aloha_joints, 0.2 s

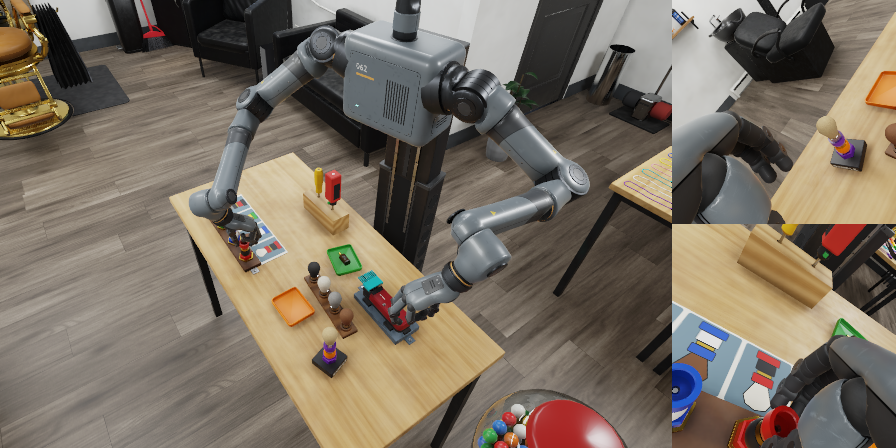R joints 33 43 -52 79 83 -90 -122, 466 -248 86, 9 -4 -99, -88 46 -10, 23, tips 16 27 123, 25 66 124, 6 67 125, -13 40 61. L joints -12 61 8 119 77 -65 -24, 469 370 289, 0 0 -100, -76 65 0, 58, tips 17 -10 124, 27 -84 125, 6 -85 125, -13 -40 66. Torso joints 835. Base. Camera 988 576 1064, -55 -46 -69, -65 76 1
[-0.218, 1.057, 0.134, 2.085, 1.339, -1.127, -0.417, 0.61, 0.017, -0.010, 0.124, 0.027, -0.084, 0.125, 0.006, -0.085, 0.125, -0.013, -0.040, 0.066, 0.578, 0.757, -0.903, 1.374, 1.445, -1.567, -2.129, 0.24, 0.016, 0.027, 0.123, 0.025, 0.066, 0.124, 0.006, 0.067, 0.125, -0.013, 0.040, 0.061, 0.835, 0.000, 0.000, 0.000]

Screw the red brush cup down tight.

[-0.215, 1.057, 0.132, 2.083, 1.340, -1.128, -0.416, 0.61, 0.017, -0.010, 0.124, 0.027, -0.084, 0.125, 0.006, -0.085, 0.125, -0.013, -0.040, 0.066, 0.462, 0.816, -0.787, 1.447, 1.500, -1.370, -1.740, 0.08, 0.024, 0.074, 0.098, 0.023, 0.040, 0.114, 0.006, 0.040, 0.111, -0.013, 0.041, 0.058, 0.834, 0.000, 0.000, 0.001]
